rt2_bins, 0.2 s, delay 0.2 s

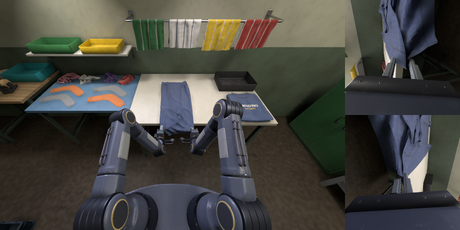R 567 -147 819, 90 -1 -44, 44 -1 90, 5. L 590 83 797, 95 -1 -32, -32 0 -95, 35. Base. Head 0 49. Camera 52 0 1580, 66 0 -75, 0 -100 0

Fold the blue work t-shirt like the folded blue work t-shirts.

0 128 128 128 128 128 128 244 128 128 128 128 130 128 197 128 128 128 128 128
